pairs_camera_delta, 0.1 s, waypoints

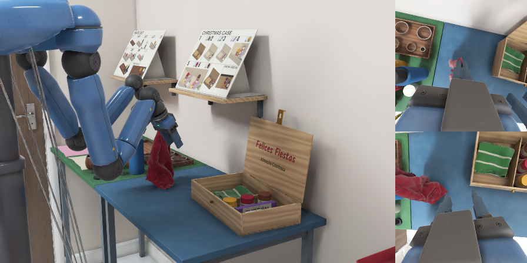R -91 44 1826, 38 78 50, 66 15 -74, 50. L -142 -42 2016, 53 70 47, 51 18 -84, 2. Base. Camera 662, -1 -98 -21

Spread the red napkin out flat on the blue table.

R: position x=+1 y=+0 z=+1 rotation rx=+0.2 ry=-0.1 rz=+0.0 | L: position x=-2 y=-3 z=-3 rotation rx=+0.4 ry=+0.0 rz=-0.3 grip=-2 | base forward=+0 left=+0 turn_left=+0.0
